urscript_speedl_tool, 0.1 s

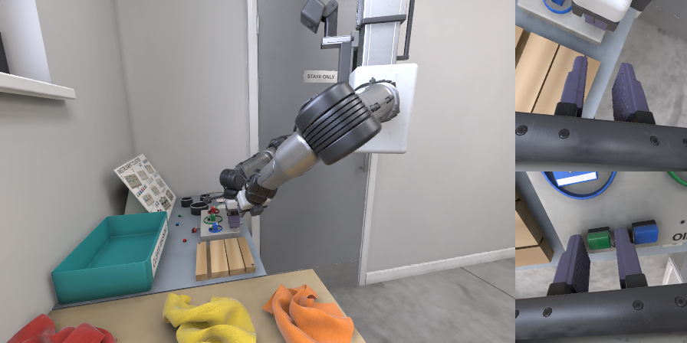R -98 393 844, -1 100 -1, -23 1 97, 29. L -42 302 742, -33 71 62, 89 0 46, 29. Base. Camera 1292, 0 22 98, 100 1 0

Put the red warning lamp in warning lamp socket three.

speedl(in_tool([-0.029, 0.014, -0.093, 0.02, -0.04, 0.00]), a=5) # right
rq_move(177) # right
speedl(in_tool([0.010, -0.014, 0.023, 0.01, -0.09, -0.30]), a=5) # left
rq_move(177) # left
set_base([0.000, 0.000, 0.00])
